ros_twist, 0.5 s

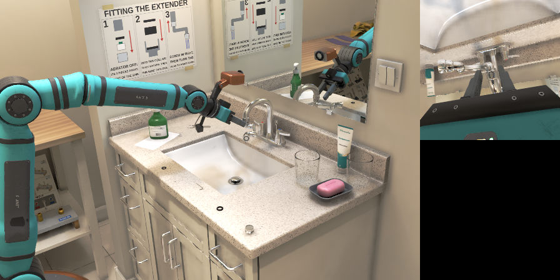R 703 539 121, 62 53 -57, -66 75 -2, 36. Base. Camera 927 -971 733, -20 89 -41, 98 19 -6

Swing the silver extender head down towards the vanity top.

twist: {linear: {x: -0.008, y: -0.027, z: -0.015}, angular: {x: -0.47, y: -0.28, z: -0.09}}
gripper: {position: 0.039}
cmd_vel: {linear: {x: 0.000, y: 0.000}, angular: {z: 0.000}}
